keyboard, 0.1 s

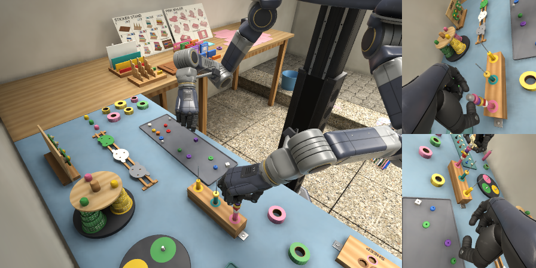R -28 501 676, 0 100 -3, 7 -3 -100, 10, tips 17 29 106, 18 66 108, 7 43 74, -10 40 66, -22 39 59. L 96 499 373, -3 100 0, 96 3 -28, 10, tips 17 -29 106, 18 -65 108, 6 -44 74, -10 -40 66, -21 -39 59. Base. Camera 1444, 0 62 79, 100 0 0

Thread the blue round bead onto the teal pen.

L> f1 q5 x1
